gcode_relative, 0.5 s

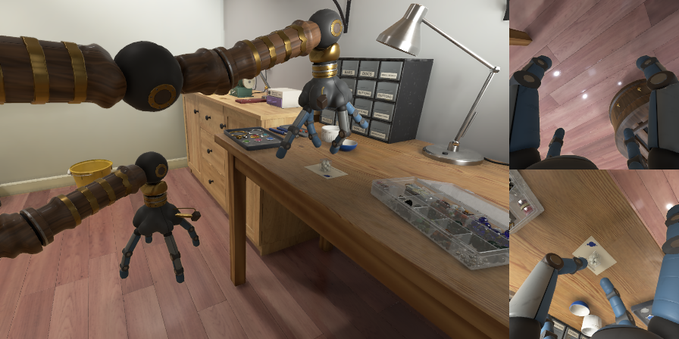R 974 -232 831, 15 -3 -99, 19 98 0, 42, tips 0 -30 179, 146 0 158, 0 31 179, -146 0 158. L 587 22 497, 0 0 -100, 0 -100 0, 195, tips 0 110 179, 110 0 179, 0 -110 179, -110 0 179. Camera 345 -670 1051, 60 70 -37, 76 -65 1

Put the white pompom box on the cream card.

T1 G91 G1 X-27.7 Y-52.7 Z0.2 A-0.3 B-0.5 C-3.4 S42.0
